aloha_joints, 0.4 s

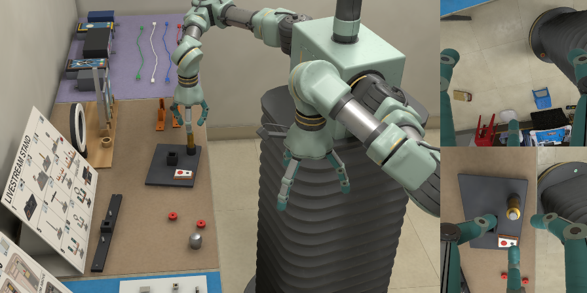R joints 80 69 -91 133 -132 102 84, 347 -311 935, 1 0 -100, -62 78 0, 51, tips 0 -34 146, 29 17 147, -29 17 146. L joints 120 72 -82 127 -119 149 -89, 303 349 1189, 0 0 -100, 0 -100 0, 142, tips 0 82 147, 71 -41 147, -71 -41 147. Torso joints 405. Base. Camera 783 1168 1959, -28 -76 -59, -94 35 -1
[2.099, 1.265, -1.428, 2.208, -2.082, 2.593, -1.558, 1.00, 0.000, 0.082, 0.147, 0.071, -0.041, 0.147, -0.071, -0.041, 0.147, 1.397, 1.206, -1.589, 2.319, -2.302, 1.781, 1.465, 0.36, 0.000, -0.034, 0.146, 0.029, 0.017, 0.147, -0.029, 0.017, 0.146, 0.405, 0.000, 0.000, 0.000]

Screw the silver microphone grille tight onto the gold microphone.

[2.105, 1.263, -1.430, 2.205, -2.083, 2.598, -1.562, 1.00, 0.000, 0.082, 0.147, 0.071, -0.041, 0.147, -0.071, -0.041, 0.147, 1.492, 0.990, -1.635, 2.307, -2.267, 1.816, 1.315, 0.36, 0.000, -0.034, 0.146, 0.029, 0.017, 0.147, -0.029, 0.018, 0.146, 0.404, 0.000, 0.000, 0.000]
